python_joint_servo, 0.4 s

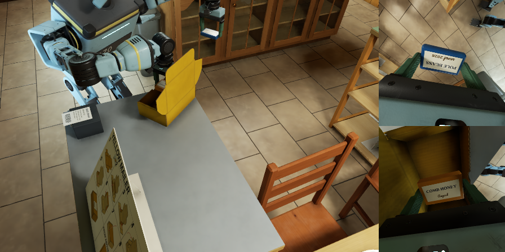R joints 129 20 -94 94 -79 90 -21, 495 -55 110, -1 -1 -100, -100 -8 1, 84. L joints 138 56 -91 102 105 -104 -39, 482 313 200, 0 0 -100, -100 -6 0, 90. Torso joints 399. Base. Camera 1200 -835 946, -41 56 -72, 81 59 -1
right.servo_j([2.255, 0.357, -1.638, 1.645, -1.372, 1.571, -0.367])
right.gripper.move(0.084)
left.servo_j([2.415, 0.983, -1.580, 1.782, 1.834, -1.814, -0.683])
left.gripper.move(0.090)
torso.move(0.399)
base.move(0.000, 0.000, 0.000)

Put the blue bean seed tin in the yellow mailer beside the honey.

right.servo_j([2.188, 0.361, -1.676, 1.661, -1.440, 1.513, -0.359])
right.gripper.move(0.081)
left.gripper.move(0.086)
